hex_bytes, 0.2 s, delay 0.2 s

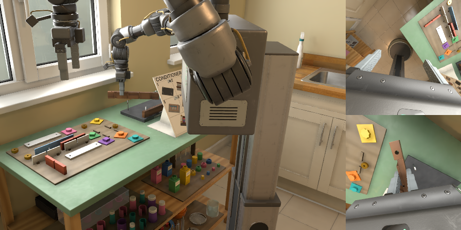R -253 556 1633, -1 100 0, -2 0 100, 17. L -281 241 896, 0 100 0, -2 0 100, 110. Base. Camera 693, 1 38 92, 100 -2 0

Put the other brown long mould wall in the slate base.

6CA8DB7F57E780F4B1FFB800800800800800800000800800800
